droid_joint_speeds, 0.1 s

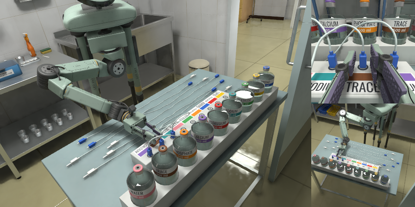R joints 69 105 -112 132 -33 -40 -50, 791 51 88, 90 44 -6, 44 -90 -1, 26. Torso joints 585. Base. Camera 1464 -99 666, -82 21 -53, 31 94 -12

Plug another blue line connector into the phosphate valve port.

[0.05, 0.31, 0.37, 0.40, 0.89, -0.39, 0.14, 0.78, 0.000, 0.000, 0.000, 0.00]
